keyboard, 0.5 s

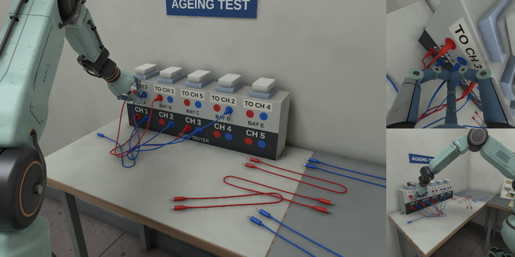R -214 400 1102, 37 75 55, 93 -32 -19, 0, tips 0 -9 133, 6 3 130, -7 6 133. Base. Camera 546, -1 43 90, 100 3 0

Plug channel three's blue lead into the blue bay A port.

> d2 w4 x1 thumb 0 4 -4 index -4 -2 -5 middle 5 -3 -5
